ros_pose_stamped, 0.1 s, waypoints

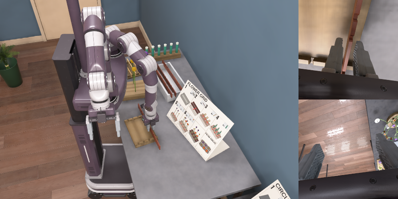R 103 -499 574, 5 -35 -94, 99 14 0, 94. L 284 -65 50, 0 1 -100, 93 37 0, 22. Base. Camera 275 -1140 1442, 0 69 -72, 100 0 0
right_pose: {position: {x: 0.1027, y: -0.4994, z: 0.5740}, orientation: {x: 0.646, y: 0.742, z: -0.118, w: 0.134}}
right_gripper: {position: 0.0940}
left_pose: {position: {x: 0.2838, y: -0.0649, z: 0.0498}, orientation: {x: -0.561, y: -0.828, z: -0.002, w: 0.004}}
left_gripper: {position: 0.0224}
base: {forward: 0.0000, left: 0.0000, turn_left: 0.000}

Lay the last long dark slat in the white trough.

right_pose: {position: {x: 0.1032, y: -0.4990, z: 0.5741}, orientation: {x: 0.646, y: 0.742, z: -0.118, w: 0.134}}
left_pose: {position: {x: 0.2842, y: -0.0655, z: 0.0484}, orientation: {x: -0.565, y: -0.825, z: 0.002, w: 0.001}}
base: {forward: -0.0001, left: 0.0001, turn_left: 0.000}
